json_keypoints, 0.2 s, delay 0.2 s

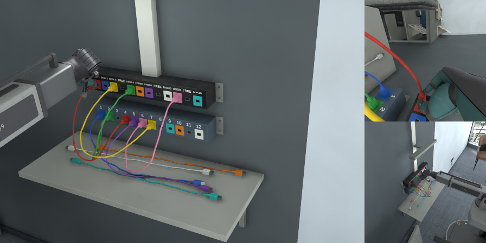R 774 160 272, 75 4 -66, -7 100 -1, 0, tips 17 38 121, 16 62 122, 7 33 70, -8 28 64, -17 31 57. Base. Camera -254 -810 820, 76 45 -46, 49 -87 -5
{"arm": {"points": [684.6, 154.8, 351.3, 775.1, 150.0, 272.0, 773.8, 169.9, 271.8], "thumb": [17.2, 38.2, 121.4], "index": [16.5, 62.0, 122.2], "middle": [7.1, 32.7, 69.9], "ring": [-7.9, 28.3, 64.1], "little": [-17.3, 30.8, 56.9]}, "base": [0.0, 0.0, 0.000]}

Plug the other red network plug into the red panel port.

{"arm": {"points": [681.7, 155.4, 350.3, 772.2, 150.5, 271.0, 770.9, 170.5, 270.8], "thumb": [17.2, 59.2, 112.4], "index": [19.7, 40.2, 115.2], "middle": [7.1, 32.7, 69.5], "ring": [-8.4, 28.5, 63.3], "little": [-16.6, 30.9, 57.5]}, "base": [0.3, 0.1, 0.000]}
